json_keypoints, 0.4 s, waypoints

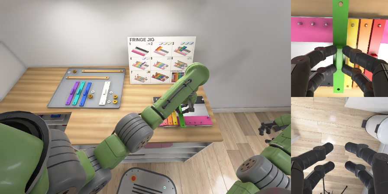R 423 -485 94, 0 0 -100, 91 42 0, 18, tips 18 -17 147, 18 17 146, -18 17 146, -18 -17 146. L 484 -87 82, 0 0 -100, -26 97 0, 7, tips 18 11 146, 18 -12 147, -18 -12 146, -18 11 146. Base. Camera 105 14 657, 58 14 -81, 24 -97 0
{"right": {"points": [423.4, -485.3, 213.6, 405.6, -493.5, 93.7, 440.1, -477.4, 93.5], "thumb": [18.4, -17.1, 146.6], "index": [18.4, 17.0, 146.3], "middle": [-18.4, 17.0, 146.3], "ring": [-18.4, -17.0, 146.4]}, "left": {"points": [483.8, -87.1, 201.7, 480.3, -73.7, 81.8, 487.2, -99.5, 81.7], "thumb": [18.5, 11.1, 146.4], "index": [18.4, -11.6, 146.6], "middle": [-18.4, -11.6, 146.1], "ring": [-18.4, 11.2, 146.2]}, "base": [0.0, 0.0, 0.000]}

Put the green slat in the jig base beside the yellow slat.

{"right": {"points": [423.2, -484.8, 214.0, 405.3, -492.9, 94.1, 439.9, -476.7, 93.9], "index": [18.4, 17.3, 146.4], "middle": [-18.4, 17.3, 146.4], "ring": [-18.4, -17.3, 146.5]}, "left": {"points": [483.3, -89.7, 201.2, 480.6, -80.2, 81.2, 485.9, -99.5, 81.3], "thumb": [18.5, 0.5, 141.8], "index": [18.4, 5.1, 139.2], "middle": [-18.4, 4.2, 139.0], "ring": [-18.4, -4.6, 139.1]}, "base": [-0.1, 0.0, 0.000]}
